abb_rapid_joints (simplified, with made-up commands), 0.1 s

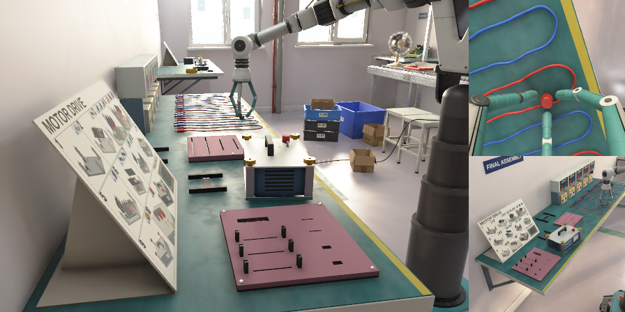R joints 47 82 -70 53 -80 68 28, 396 -731 18, 1 0 -100, -50 87 0, 33, tips 0 -23 199, 20 11 199, -19 12 199. Torso joints 421. Base. Camera 876 765 361, -27 -91 -32, -96 29 -1
MoveAbsJ [47.5,81.9,-70.2,53.0,-80.3,67.9,28.2], v10, fine, tool0;
g_MoveTo 32.7;
Set_thumb [0.0,-22.8,199.2];
Set_index [19.7,11.1,199.1];
Set_middle [-19.5,11.8,199.2];
Set_torso [421.0];
Set_base [0.0,0.0,0.0];

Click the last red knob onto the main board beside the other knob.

g_MoveTo 24.4;
Set_thumb [0.0,-15.9,199.2];
Set_index [15.7,9.1,199.1];
Set_middle [-16.5,8.8,199.2];
